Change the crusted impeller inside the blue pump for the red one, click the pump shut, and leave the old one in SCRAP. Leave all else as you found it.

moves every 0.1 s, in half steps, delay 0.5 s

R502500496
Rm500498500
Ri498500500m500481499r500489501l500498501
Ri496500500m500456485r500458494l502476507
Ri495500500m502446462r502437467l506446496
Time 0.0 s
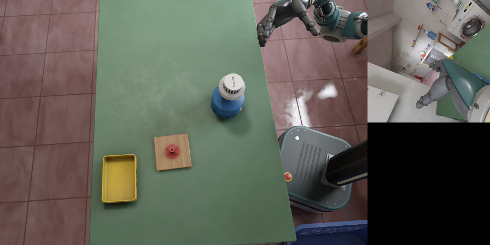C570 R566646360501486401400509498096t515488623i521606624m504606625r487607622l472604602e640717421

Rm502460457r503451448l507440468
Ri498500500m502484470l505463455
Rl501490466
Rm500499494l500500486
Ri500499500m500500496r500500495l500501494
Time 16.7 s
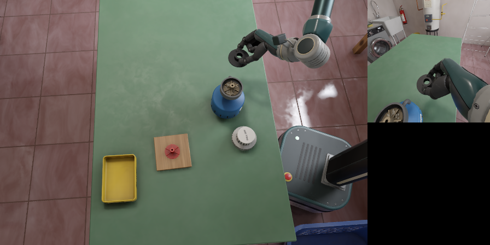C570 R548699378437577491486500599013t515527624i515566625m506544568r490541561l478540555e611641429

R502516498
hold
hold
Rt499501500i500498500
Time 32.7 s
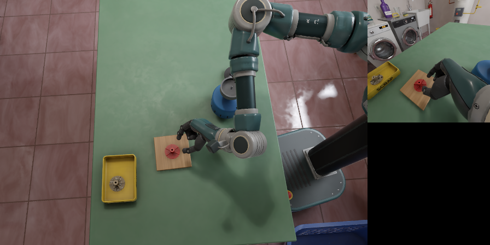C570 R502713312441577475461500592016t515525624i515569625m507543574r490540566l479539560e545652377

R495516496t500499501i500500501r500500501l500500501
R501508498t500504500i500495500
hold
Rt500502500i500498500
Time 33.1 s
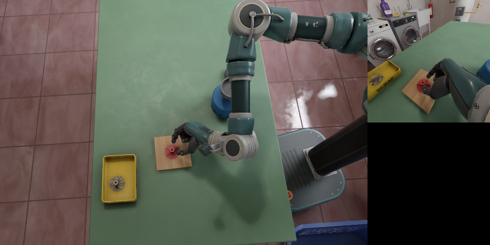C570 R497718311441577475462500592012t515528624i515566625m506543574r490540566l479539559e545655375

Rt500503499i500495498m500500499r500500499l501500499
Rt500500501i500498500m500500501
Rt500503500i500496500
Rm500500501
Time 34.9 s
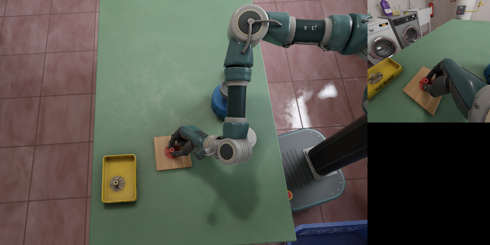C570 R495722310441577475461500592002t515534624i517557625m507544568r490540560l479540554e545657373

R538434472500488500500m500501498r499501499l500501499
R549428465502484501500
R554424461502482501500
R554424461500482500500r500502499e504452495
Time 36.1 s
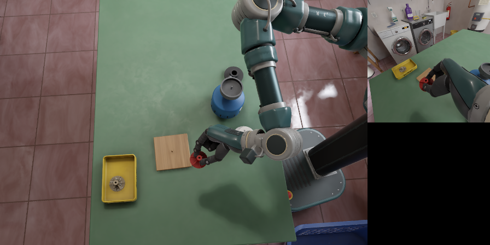C570 R515688295448577462440500580002t515534624i517557625m507545563r490543556l478542551e546638372

hold
B500500499
Rt502508498i500492497 B497500491
B492500478
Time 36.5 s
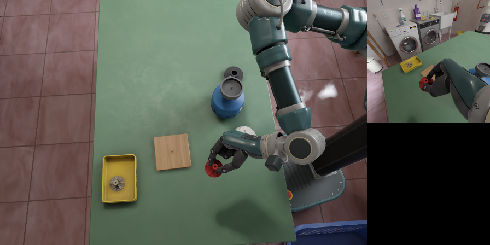C570 R523683288451576458434499575002t515534624i517557625m507545563r490543556l478542551e548631367

B487500462
B483501448
B479501438
R504500498 B477501432
B476501430
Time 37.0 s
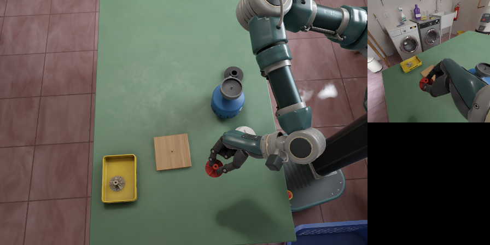C570 R523683289451576458434499575002t516534624i516557625m507545563r490543556l478542551e548631368

B477502431
B479502437
B483501447
B487500460
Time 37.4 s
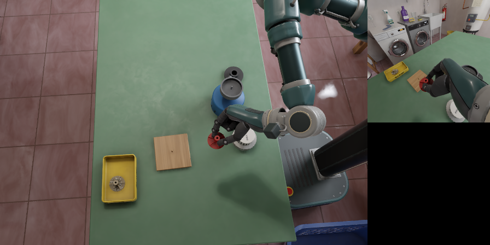C570 R526683311445576465446499584002t516533624i516557625m507545563r490543556l478542551e562631385

B491500474
hold
hold
hold
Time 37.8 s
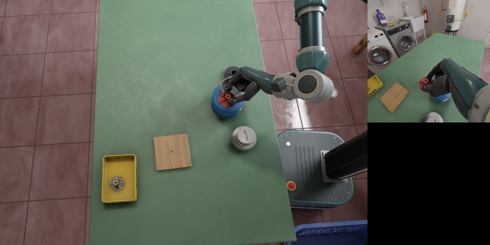C570 R536683340439576477464500593002t516533624i516557625m507545563r490543556l478542551e586631405

hold
hold
hold
hold
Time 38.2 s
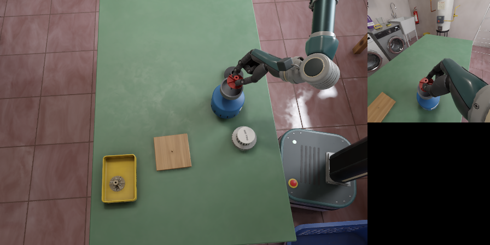C570 R541683351438576483473500596002t516533624i516557625m507545563r490543556l478542551e597631411

Rt500509498i501493498
hold
hold
R502506499
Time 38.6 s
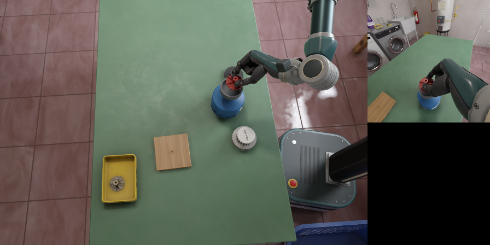C570 R541683350438576483472499596002t516533624i516557625m507545563r490543556l478542551e596631411

R500516498
R500522500
R500524500
R500518498
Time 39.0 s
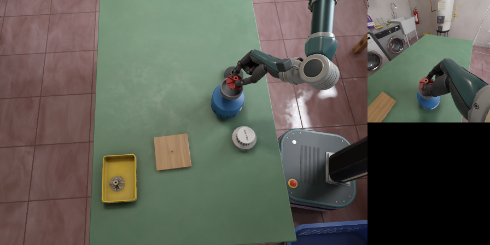C570 R541683350438576483472500596002t516534624i516558625m507545563r490543556l478542551e596631411

R500512498
hold
hold
hold
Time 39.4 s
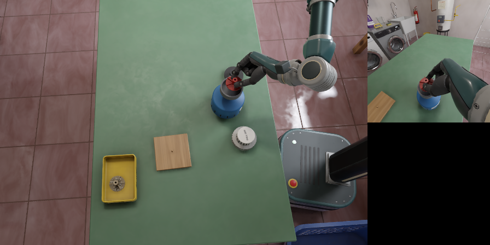C570 R540686351438576482472500596002t516534624i516558625m507545563r490543556l478542551e596632411

hold
hold
R501500496
R501502496
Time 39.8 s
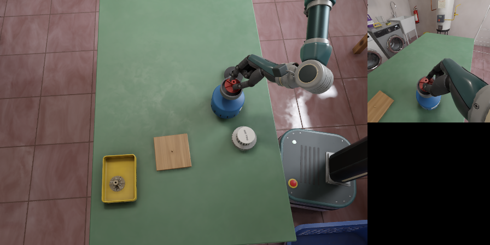C570 R540690351438576483472500596002t516534624i516558625m507545563r490543556l478542551e595634411

R501506496
R500508498
R500508498
R502508499
R503508497
R503508497
R500510498
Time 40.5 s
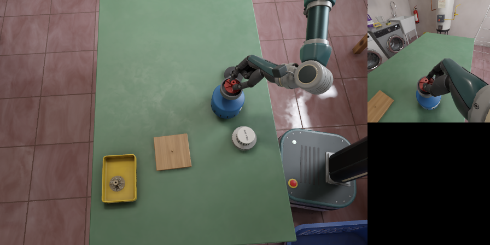C570 R540690351438576483472500596002t516534624i516558625m507545563r490543556l478542551e595634411

R500510498
R503508497
R503508497
R502506499
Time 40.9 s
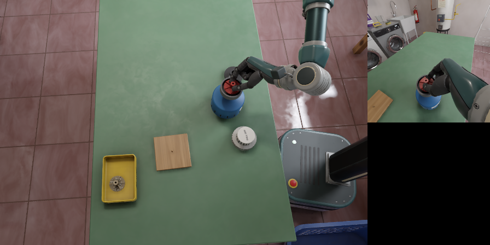C570 R540692351438576483472500596002t516534624i516558625m507545563r490543556l478542551e595635410

R502500499
R500498498
hold
hold
